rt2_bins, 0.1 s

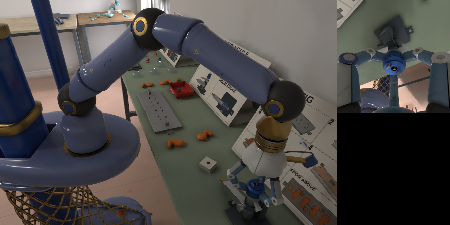R 566 -227 135, 0 1 -100, -60 -80 -1, 35, tips 0 -25 132, 24 12 132, -22 14 132. Base. Camera 391 -610 605, -6 83 -55, 100 7 -1

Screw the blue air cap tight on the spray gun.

0 128 128 128 128 129 107 218 128 128 128 128 128 128 128 128 128 128 128 128
